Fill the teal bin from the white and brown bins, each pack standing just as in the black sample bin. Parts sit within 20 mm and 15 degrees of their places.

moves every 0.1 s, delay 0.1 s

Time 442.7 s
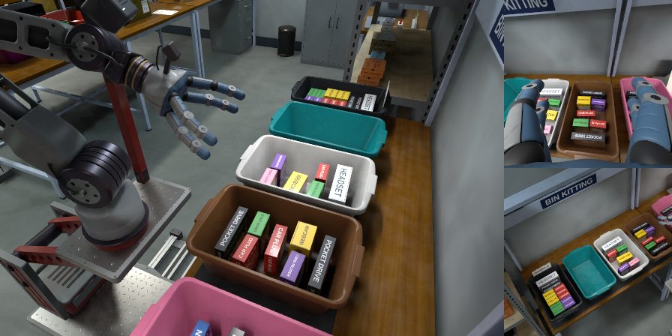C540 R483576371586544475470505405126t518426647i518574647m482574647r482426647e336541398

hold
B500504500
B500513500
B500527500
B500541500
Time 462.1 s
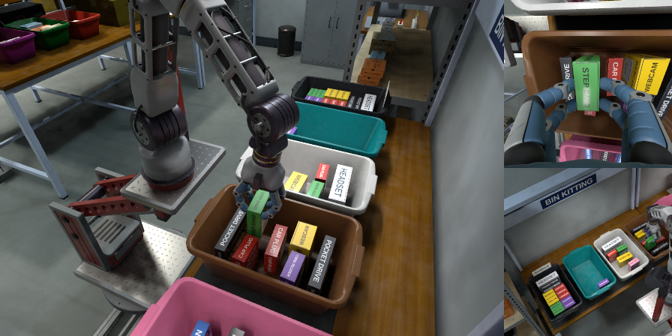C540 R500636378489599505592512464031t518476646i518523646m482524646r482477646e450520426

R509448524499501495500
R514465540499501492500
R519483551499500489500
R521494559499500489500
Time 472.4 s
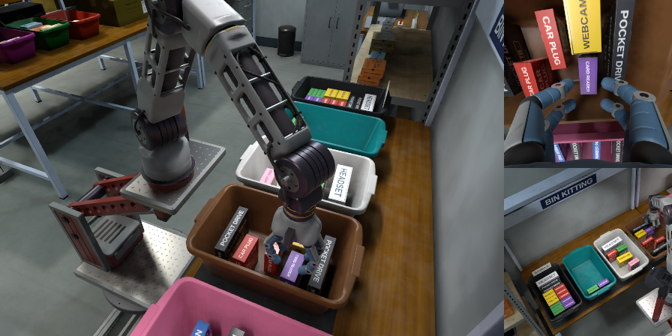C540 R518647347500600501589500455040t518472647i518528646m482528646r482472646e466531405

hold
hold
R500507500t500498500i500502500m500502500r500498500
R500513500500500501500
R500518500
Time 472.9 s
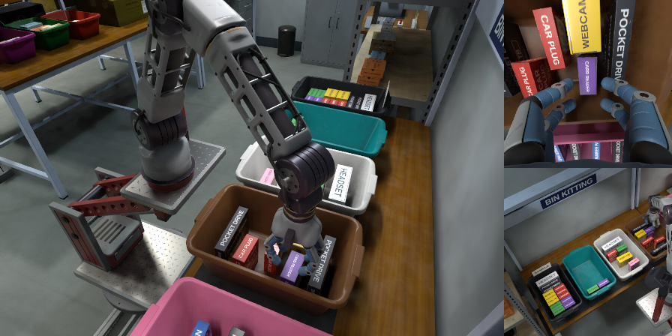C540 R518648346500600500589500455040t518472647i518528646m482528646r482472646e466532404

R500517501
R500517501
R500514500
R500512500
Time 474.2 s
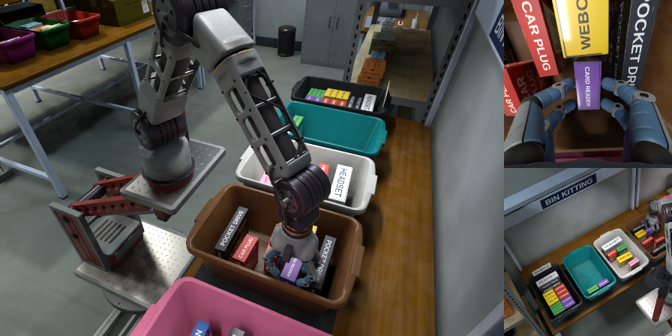C540 R518659347500600500589501455037t518474647i518527646m482527646r482473646e470536400

Rt500505500i500496500m500496500r500505500
Rt500501500i500501500
Rt500503499i500497499r500504499
Rt500506498i500491498m500492498r500508498
Rt500510497i500485496m500487496r500513496
Rt500509497
R500495500i500487496
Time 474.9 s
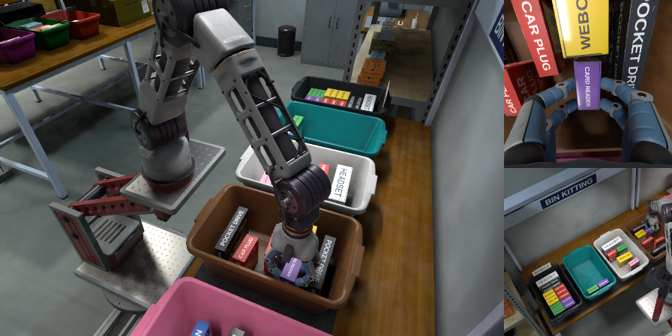C540 R518659347499600500589501455031t518477646i518524646m482524646r482477646e470536400

R500486500
R500471500
R500458500
R500447500
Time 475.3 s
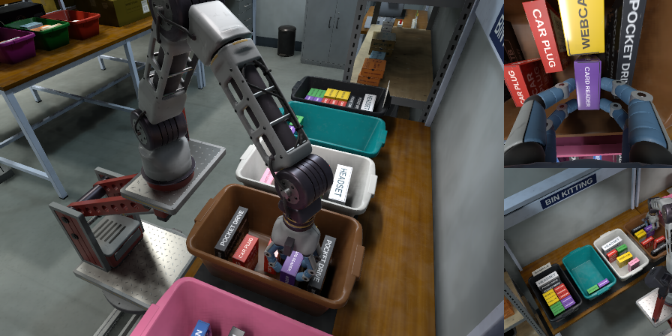C540 R518651347499600500589501455031t518477646i518524646m482524646r482477646e468534402

R500442500
R501439503500500500500
R502440507499500499500
R505449519499500496500
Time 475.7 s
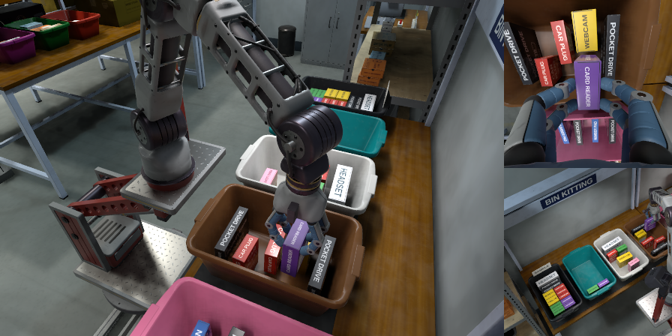C540 R519627347500600500589500455031t518477646i518524646m482524646r482477646e461528410

R508463536498500493500
R511478550497500491500
R513490558497499491500
R514497560498499491500
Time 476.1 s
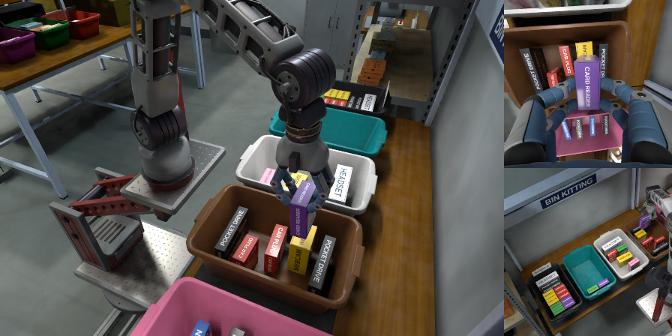C540 R523613363510599496589489456031t518477646i518524646m482524646r482477646e452521424

R514499560498500492500
R514499560499500494500
R514499560500499496500
R515500560
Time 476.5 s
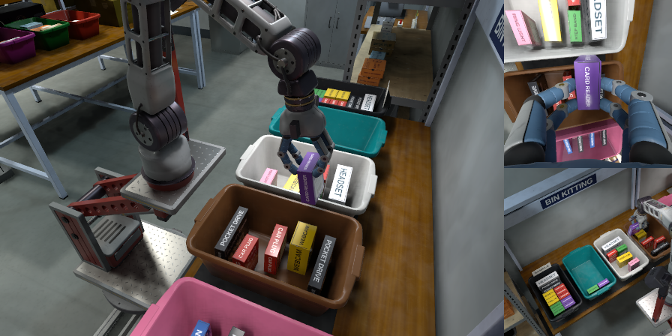C540 R529613388519598493588480457031t518477646i518524646m482524646r482477646e442517437

R515500560
R515500560
R515499559502500502500
R515501559503500504500
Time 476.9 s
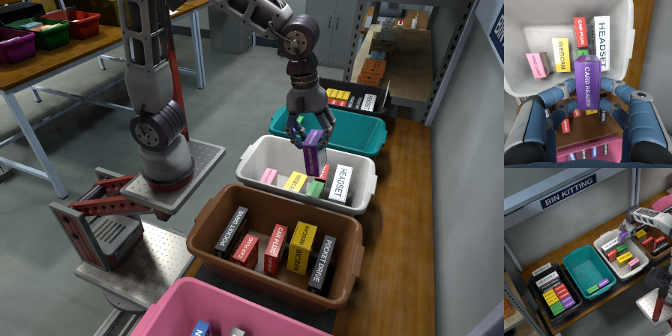C540 R535613412520598493588479457031t518477646i518524646m482524646r482477646e439517442

R516501559503499506500
R516501560504499507500
R517502560504499509500
R516502559505500511500
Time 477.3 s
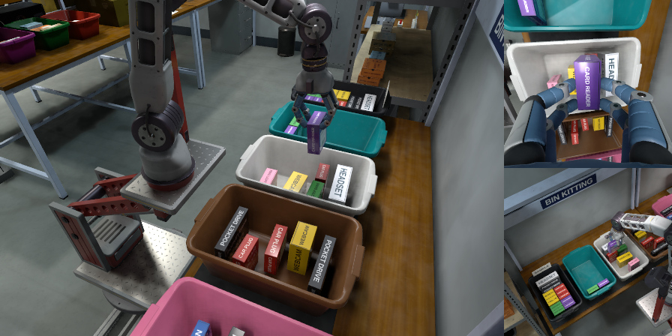C540 R542613437511599497590488457031t518477646i518524646m482524646r482477646e445517444

R517502559506500512500
R517503558506499514500
R517505558507499515500
R515513552506499515500
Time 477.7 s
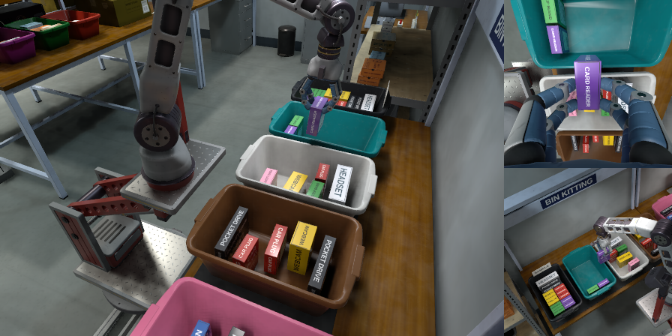C540 R548614461493600504590508458031t518477646i518524646m482524646r482477646e461521449

R511526541505500512500
R508532526504500508500
R504528512
R501518504
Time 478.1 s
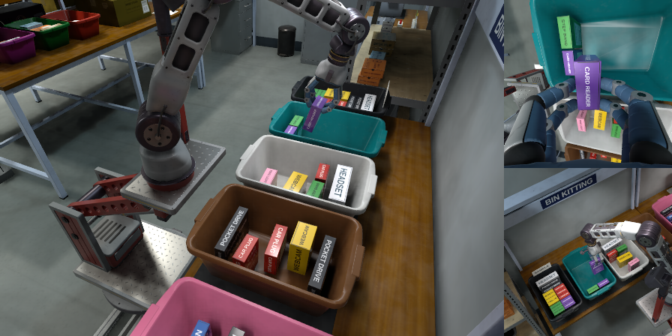C540 R552624476478597510588524459031t518477646i518524646m482524646r482477646e478529455

R500510500
R500504499
hold
R500500500
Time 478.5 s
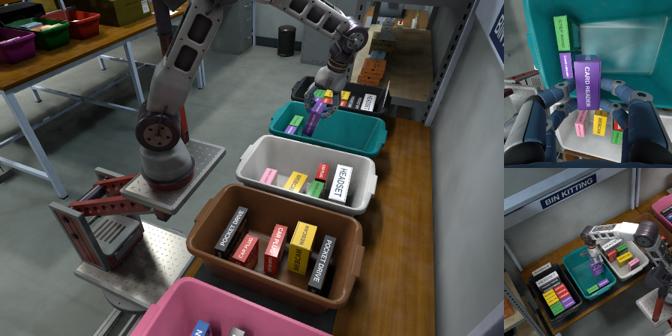C540 R552628477478597510588524459031t518477646i518524646m482524646r482477646e480530455

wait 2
R500500500
hold
R498504501
R496512502
R492522504
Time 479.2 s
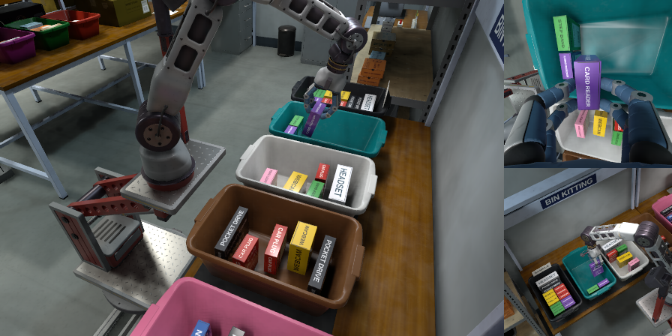C540 R552630477479597510588524459031t518477646i518524646m482524646r482477646e480530455

R490531505
R488535506501500500500
R489536506
R490535506
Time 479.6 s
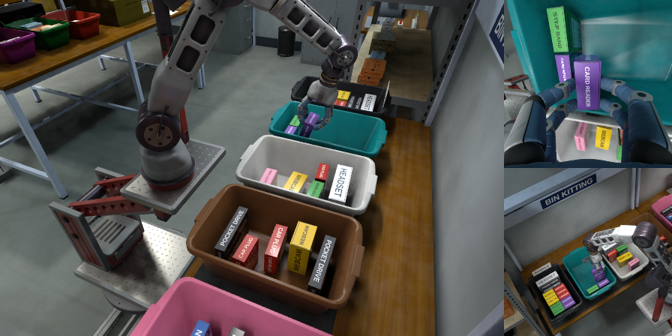C540 R547642479478597511588524459031t518477646i518524646m482524646r482477646e482531457

R492534505
R494528503
R496520502
R498514501
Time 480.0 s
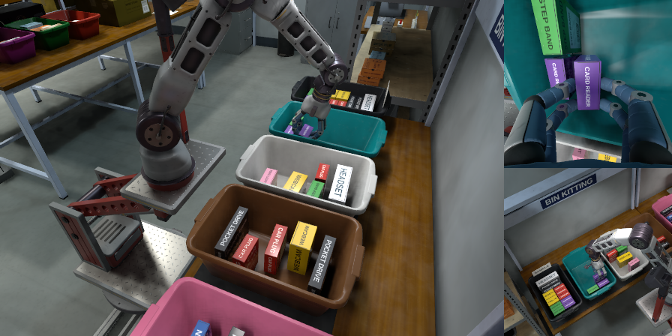C540 R544655481478597511588524459031t518477646i518524646m482524646r482477646e486534459

R499510501
R499507501
hold
hold
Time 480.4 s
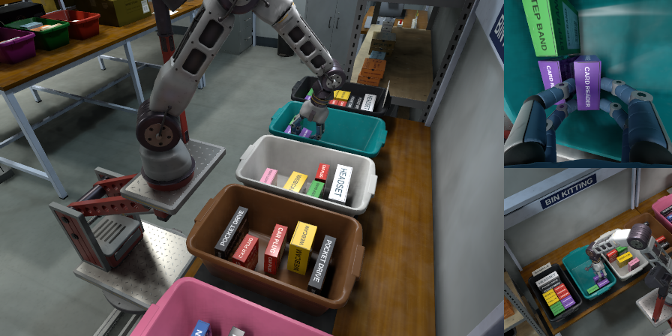C540 R544659481478597511588524459031t518477646i518524646m482524646r482477646e488535459

hold
R500500500
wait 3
Rt500505499i500493499m500493499r500508498
Rt500501500i500499500m500499500r500501500
Rt500499500i500501500m500501500r500499500
hold
Rt500499500i500501500m500501500r500499500
hold
Rt500498500i500502500m500502500r500498500
hold
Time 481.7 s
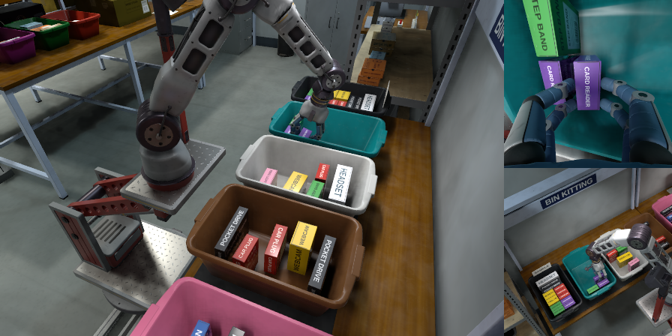C540 R544659481478597511588524459035t518475647i518526646m482526646r482475647e488535459

hold
Rt500499500r500498500
R500499500t500499500
R501495500
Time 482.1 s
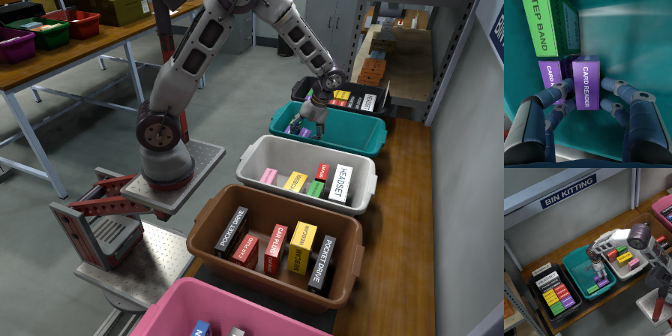C540 R544659481478597511588524459039t518473647i518528646m482528646r482473647e488535459

R501491499t500499500
R501488499
R501484499
R500474498
